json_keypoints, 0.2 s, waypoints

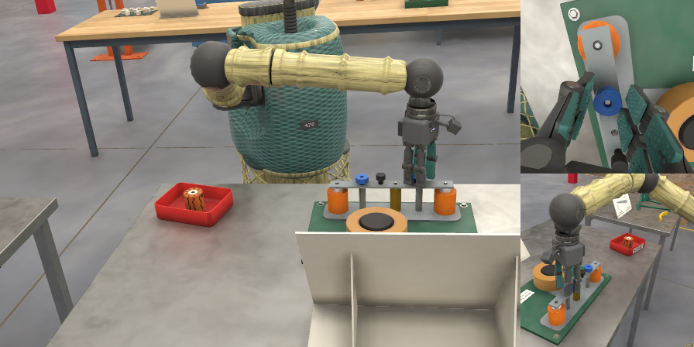R 775 105 102, -1 -1 -100, 65 -76 0, 38. Camera 1928 -448 754, -89 14 -44, 20 97 -10
{"arm": {"points": [775.9, 106.1, 221.6, 756.3, 127.6, 101.6, 794.1, 83.3, 101.7]}}

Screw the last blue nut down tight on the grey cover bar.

{"arm": {"points": [775.8, 106.1, 221.4, 748.6, 116.6, 101.4, 802.2, 93.8, 101.4]}}
